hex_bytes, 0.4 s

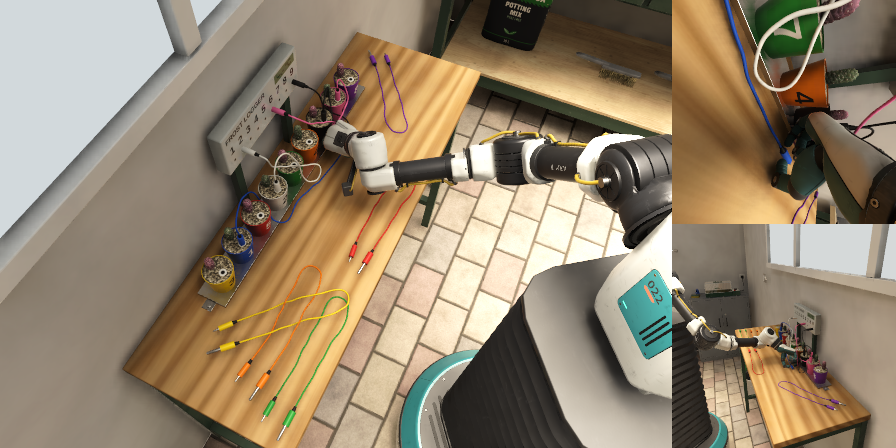R 20 1064 853, 27 81 52, -89 0 46, 10, tips 17 29 106, 18 65 107, 7 43 74, -10 40 66, -22 39 60. Base. Camera 1064, -1 86 51, 100 1 0

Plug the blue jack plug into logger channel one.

8027FB809800800800F548098468088127CF809800800800800800800800800800800800800
